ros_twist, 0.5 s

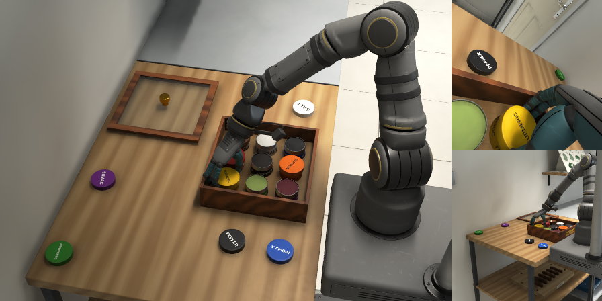R 418 -34 876, 0 0 -100, 64 77 0, 54, tips 12 3 104, 19 71 105, 3 70 105. Base. Camera 233 846 1887, 14 -68 -72, -98 -20 -1

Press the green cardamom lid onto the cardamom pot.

twist: {linear: {x: 0.051, y: 0.040, z: 0.098}, angular: {x: 0.04, y: 0.04, z: -0.23}}
gripper: {position: 0.077}
thumb: {thumb_x: 0.001, thumb_y: -0.016, thumb_z: -0.001}
index: {index_x: -0.002, index_y: 0.024, index_z: 0.000}
middle: {middle_x: 0.000, middle_y: 0.027, middle_z: 0.000}
cmd_vel: {linear: {x: 0.000, y: 0.000}, angular: {z: 0.000}}
